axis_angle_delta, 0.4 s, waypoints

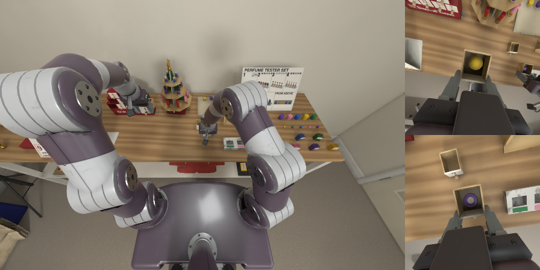R 455 -27 115, 26 1 -97, 0 -100 -1, 52. L 456 268 322, 25 -1 -97, -1 -100 1, 52. Base. Head 0 57. Camera 12 1 788, 54 0 -84, 0 -100 0

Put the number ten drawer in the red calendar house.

right position: 1.6 -6.8 0.2; rotation: -0.87 -0.46 -0.18 0.4; gripper: 4.2
left position: 0.1 0.0 0.7; rotation: 0.87 -0.26 0.43 0.5; gripper: 4.2
base: -0.1 0.0 0.0
